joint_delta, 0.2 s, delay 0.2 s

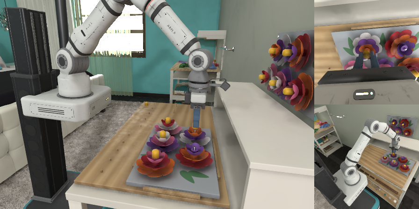R joints 17 40 92 2 45 -17, 682 -166 865, 0 1 -100, -2 -100 -1, 19. Torso joints 488. Base. Camera 647 -823 1148, -16 94 -32, 99 17 1

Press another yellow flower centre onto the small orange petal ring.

R501509502500489499490
